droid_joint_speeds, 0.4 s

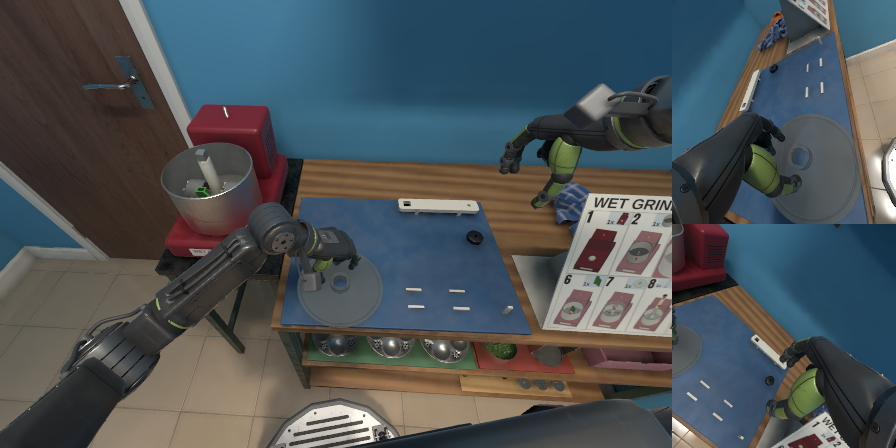R joints 91 90 -65 131 83 -82 43, 373 -346 330, 0 1 -100, 100 -2 0, 61, tips 15 9 124, 24 85 125, 6 85 126, -10 40 66, -22 39 60. L joints 40 15 -55 103 49 -74 -8, 407 -64 79, 0 0 -100, -32 95 0, 39, tips 15 -10 124, 15 -83 125, 7 -44 74, -10 -40 66, -21 -39 60. Torso joints 415. Base. Head -9 50. Camera 97 -15 620, 63 -10 -77, -15 -99 0

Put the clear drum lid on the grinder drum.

[0.00, 0.00, 0.00, 0.00, 0.00, 0.00, 0.00, 0.36, 0.000, 0.000, 0.000, 0.000, 0.000, 0.000, 0.000, 0.000, 0.000, 0.000, 0.000, 0.000, 0.000, 0.000, 0.000, -0.02, -0.01, 0.00, -0.01, -0.02, 0.02, 0.01, 0.60, 0.000, 0.000, 0.000, 0.000, 0.000, 0.000, 0.000, 0.000, 0.000, 0.000, 0.000, 0.000, 0.000, 0.000, 0.000, 0.000, 0.000, 0.000, 0.000, 0.00, 0.00]
